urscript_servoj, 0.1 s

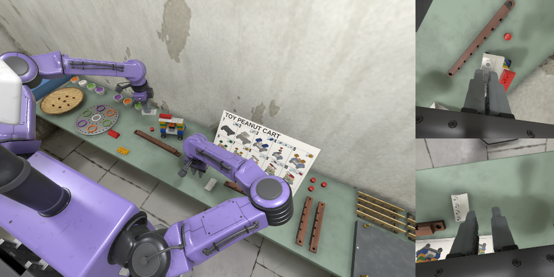R joints 111 46 57 121 -63 -80 91, 413 -155 107, 0 1 -100, -3 100 1, 23. L joints 134 27 41 91 -26 -82 -1, 544 181 236, 0 0 -100, 89 45 0, 9. Torso joints 762. Base. Camera 64 -383 896, 54 28 -79, 45 -89 0
servoj([1.9372, 0.8032, 0.9944, 2.1135, -1.1020, -1.3940, 1.5879]) # right
rq_move(193) # right
servoj([2.3311, 0.4772, 0.7073, 1.5796, -0.4537, -1.4346, -0.0202]) # left
rq_move(231) # left
set_torso([0.762])
set_base([0.000, 0.000, 0.0000])

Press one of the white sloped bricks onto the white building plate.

servoj([1.9427, 0.8101, 0.9928, 2.1238, -1.1032, -1.3957, 1.5918]) # right
servoj([2.3376, 0.4801, 0.7068, 1.5888, -0.4560, -1.4321, -0.0168]) # left
rq_move(255) # left
set_base([0.025, -0.001, -0.0930])
